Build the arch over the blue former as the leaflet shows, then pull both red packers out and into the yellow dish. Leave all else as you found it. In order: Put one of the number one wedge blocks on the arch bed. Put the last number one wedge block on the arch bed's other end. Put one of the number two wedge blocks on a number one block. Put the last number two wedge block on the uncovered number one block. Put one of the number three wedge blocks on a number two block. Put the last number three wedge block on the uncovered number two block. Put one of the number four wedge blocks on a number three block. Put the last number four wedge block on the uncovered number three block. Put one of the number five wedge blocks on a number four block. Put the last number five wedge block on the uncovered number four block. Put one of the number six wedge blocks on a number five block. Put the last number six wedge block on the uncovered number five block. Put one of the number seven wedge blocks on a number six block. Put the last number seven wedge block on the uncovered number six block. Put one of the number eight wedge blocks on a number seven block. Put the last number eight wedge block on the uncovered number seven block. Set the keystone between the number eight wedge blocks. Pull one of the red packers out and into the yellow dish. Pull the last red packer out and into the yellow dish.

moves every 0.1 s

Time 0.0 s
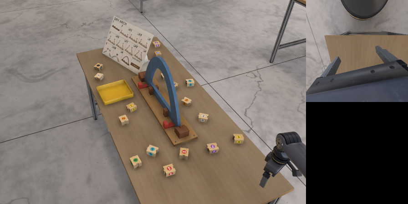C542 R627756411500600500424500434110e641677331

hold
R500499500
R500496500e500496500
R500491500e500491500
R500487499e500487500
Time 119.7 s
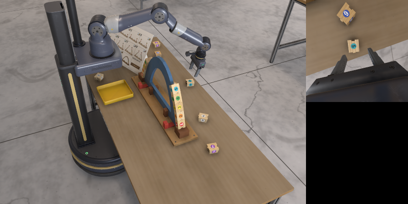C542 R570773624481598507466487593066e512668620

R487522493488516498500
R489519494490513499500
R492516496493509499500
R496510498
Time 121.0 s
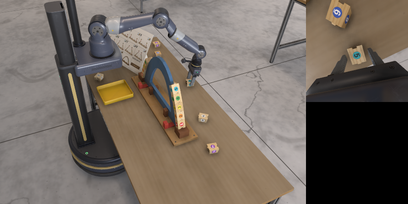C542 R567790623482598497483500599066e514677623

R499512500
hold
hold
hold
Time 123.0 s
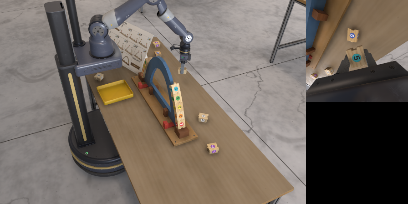C542 R549764618496597476519524595043e502644627

R465450493488518488500
R466451493489518488500
R465450493489518486500
R464451493490518485500
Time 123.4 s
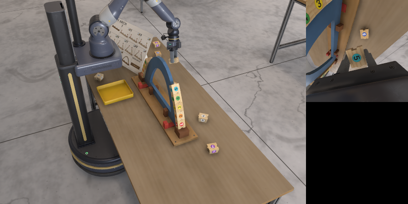C542 R536745616505592462545532584043e485623631

R462453493492518484500
R460457491493519483500
R456460489494520480500
R454470488494519479500
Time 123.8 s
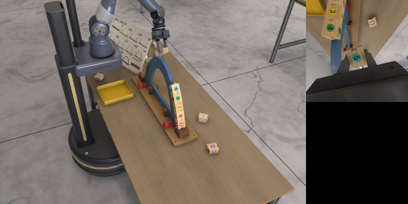C542 R516725612518584448576521561043e462608631

R455483486495517480500
R462494486496515482500
R471502487498512486500
R480508489498508490500
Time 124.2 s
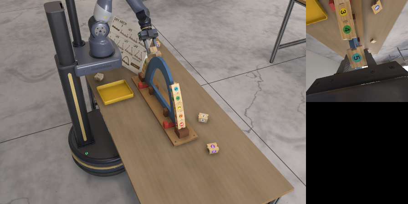C542 R501723607526575439590504544043e451604631

R487511491499506493500
R493510494499504496500
hold
R499501499500500500500
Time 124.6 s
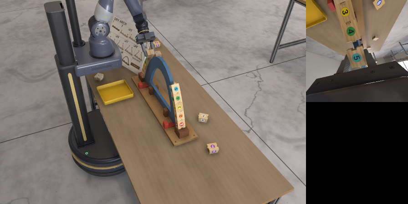C542 R499727605528573437592500540043e455605632

hold
R500500499
R502503497
R504510494
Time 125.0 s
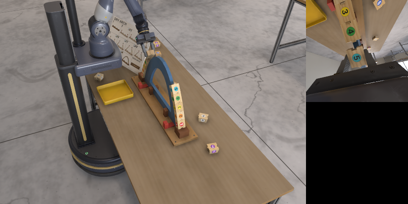C542 R499728604527573437592500540043e456605632

R504513494
R502512497
R500508499
R500505500
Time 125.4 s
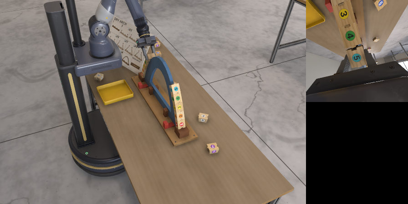C542 R500732603528573437592500540043e462608633

R499504500
R499503500
R500503500
hold
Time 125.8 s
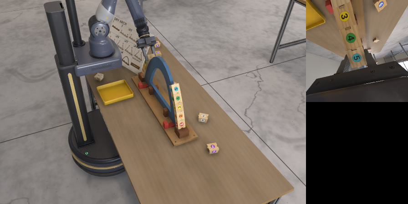C542 R500733603528573437591500540043e464609634

hold
hold
R500500499
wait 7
R500500499500500500523
hold
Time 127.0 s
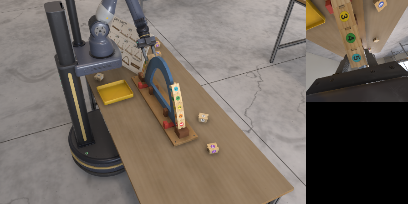C542 R500733603528573437592500540047e464609634

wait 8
R500500500
hold
hold
R500499501
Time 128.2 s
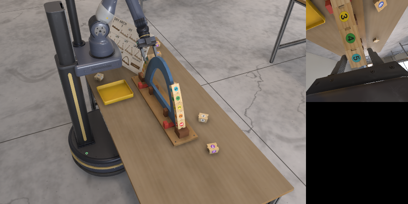C542 R500733603528573437592500540066e464609634

R497491507
R496483517501499502500
R503485531505497506500
R514494543509495510500
